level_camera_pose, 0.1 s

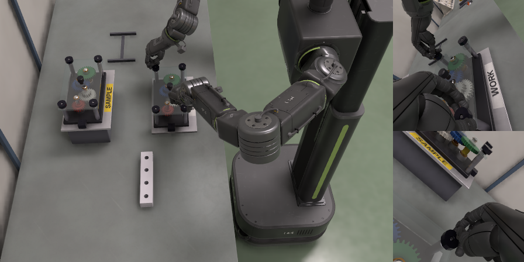R -134 1078 1089, 0 100 0, -100 0 -2, 0, tips 17 59 92, 19 60 106, 4 36 98, -8 34 48, -18 34 43. L -36 1078 902, 0 100 0, 49 0 -87, 15, tips 18 -23 104, 21 -50 104, 7 -53 105, -8 -35 48, -18 -34 43. Base. Camera 1173, 0 80 60, 100 0 0
R466770522500600500400500498000t500500500i500500500m500500500r500500500l500500500 L491769475500600500549500413015t500500500i500500500m500500500r500500500l500500500 B500500500

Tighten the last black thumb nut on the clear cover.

R467770522501600500400501504000t499507495i498475491r500501500 L491769475500600500544500410000t497463480i496515493m497517491
